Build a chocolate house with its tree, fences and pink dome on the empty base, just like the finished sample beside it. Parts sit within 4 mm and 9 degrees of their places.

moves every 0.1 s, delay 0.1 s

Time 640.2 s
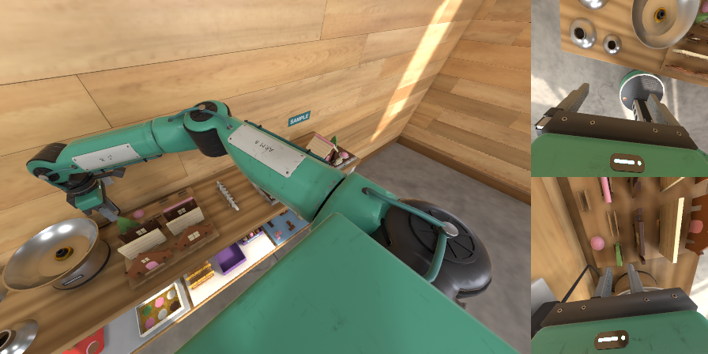C545 R381624330500600500560500420028e473553339 L367575248500600501577499564110e357549161

R501499500
hold
R501505500
R501515500501499500500
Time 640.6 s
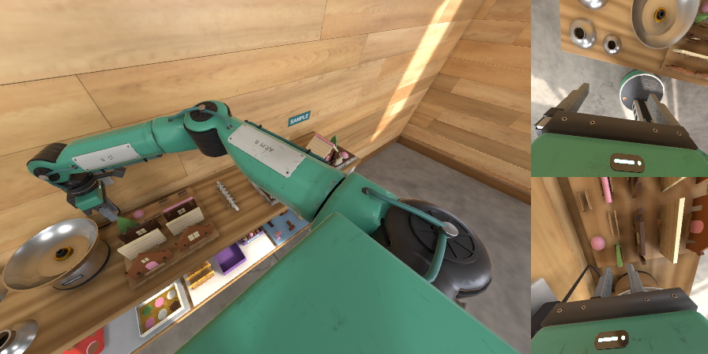C545 R381624330500600500560500420028e473554339 L367575248500600501577499564110e357549161

R502522500
R501522500500500500500
R501515500
R502507499
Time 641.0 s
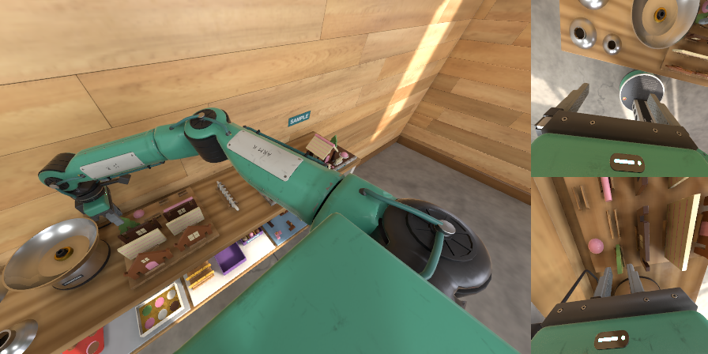C545 R381632330500600501560500420028e472558339 L367575248500600501577499564110e357549161

hold
hold
R501498500500500500479
hold
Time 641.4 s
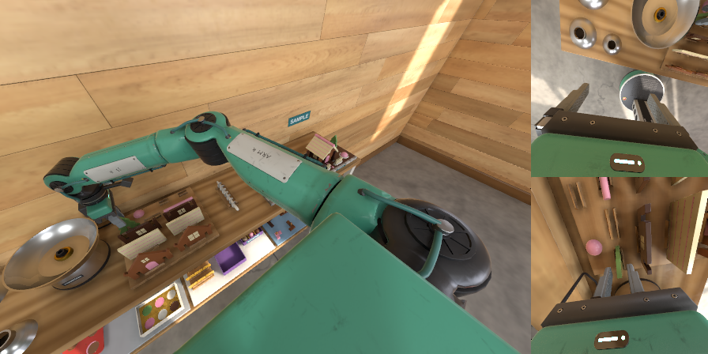C545 R381634330500600500560500420028e472559339 L367575248500600501577499564110e357549161

hold
hold
R503492500
R505480502500499500497
